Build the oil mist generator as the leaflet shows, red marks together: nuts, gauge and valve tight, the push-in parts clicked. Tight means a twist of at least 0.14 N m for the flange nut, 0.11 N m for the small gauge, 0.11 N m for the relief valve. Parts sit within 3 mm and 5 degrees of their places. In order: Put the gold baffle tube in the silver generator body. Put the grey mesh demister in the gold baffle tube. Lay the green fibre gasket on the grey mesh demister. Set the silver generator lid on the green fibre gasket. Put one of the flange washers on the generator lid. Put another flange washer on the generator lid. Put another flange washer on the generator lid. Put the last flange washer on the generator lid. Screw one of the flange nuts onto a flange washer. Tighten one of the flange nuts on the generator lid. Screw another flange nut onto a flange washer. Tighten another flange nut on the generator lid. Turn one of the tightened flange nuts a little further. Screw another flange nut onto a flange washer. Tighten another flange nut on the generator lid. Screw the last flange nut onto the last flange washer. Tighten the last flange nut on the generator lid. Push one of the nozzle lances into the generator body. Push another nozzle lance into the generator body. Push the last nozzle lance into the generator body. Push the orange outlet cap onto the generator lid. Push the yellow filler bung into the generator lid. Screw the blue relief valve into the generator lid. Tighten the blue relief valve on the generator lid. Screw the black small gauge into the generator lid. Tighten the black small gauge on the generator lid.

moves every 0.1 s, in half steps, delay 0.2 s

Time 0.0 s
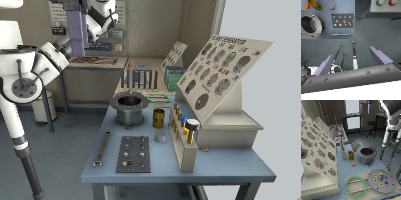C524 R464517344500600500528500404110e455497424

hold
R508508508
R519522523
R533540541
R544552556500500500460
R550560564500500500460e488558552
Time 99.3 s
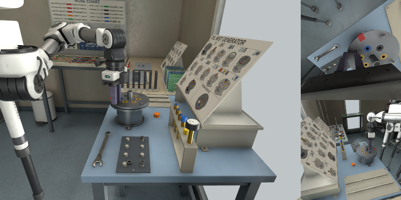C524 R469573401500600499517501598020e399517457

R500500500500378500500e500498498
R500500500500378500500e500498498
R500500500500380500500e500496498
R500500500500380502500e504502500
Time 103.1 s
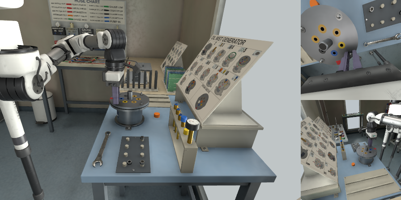C524 R469573401500600500490500401012e405531461

hold
hold
R500502498500500500510
R500502498500500500508
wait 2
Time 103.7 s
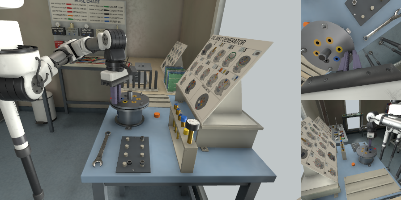C524 R469573401500600500459500409012e406535461

hold
hold
hold
hold
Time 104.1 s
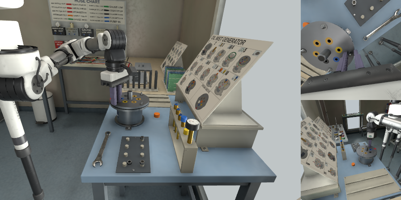C524 R469574401500600500459500409020e407535461

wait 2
R500486500
R500472500500498500500
R502468498500492500500
R508476492500484500500e504470496
R519490483500462500500e514458490
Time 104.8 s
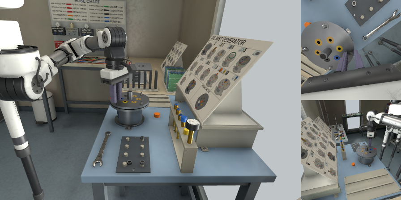C524 R469571401500600500460500409020e407533461

R529502475500436500500e524450487
R537508467500416500500e533442481
R541510461500406500500e539434475
R545512460500400500500e553456478
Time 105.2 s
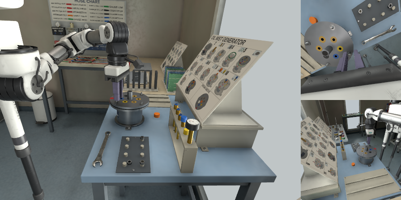C524 R473568398500600500486500401020e410525459

R545512460500398500500e563484484
R545514462500398498500e567504486
R543514461500400498500e565510486
R539518463500400500500e559506484
